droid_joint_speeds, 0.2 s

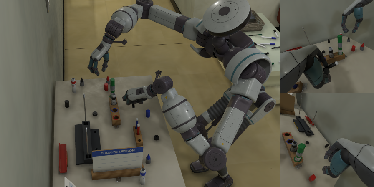R joints 129 67 -83 114 -106 67 -145, 747 -289 154, 1 0 -100, 97 26 1, 27, tips 22 34 153, 34 81 154, 9 82 154. L joints 78 27 -39 128 41 -89 55, 649 -38 75, -2 -37 -93, -96 25 -8, 0, tips 24 -43 133, 27 -70 135, 9 -56 81. Torso joints 287. Base. Camera 1307 1384 1384, -35 -70 -62, -91 41 4

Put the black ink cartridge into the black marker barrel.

[0.14, -0.11, 0.02, 0.33, 0.03, 0.20, 0.28, 0.81, -0.001, 0.005, -0.004, 0.000, -0.006, -0.003, 0.000, 0.000, 0.000, -0.35, -0.03, 0.27, 0.07, -0.02, 0.36, 0.30, 1.00, 0.000, 0.000, 0.000, 0.000, 0.000, 0.000, 0.000, 0.000, 0.000, 0.016, 0.000, 0.000, 0.00]
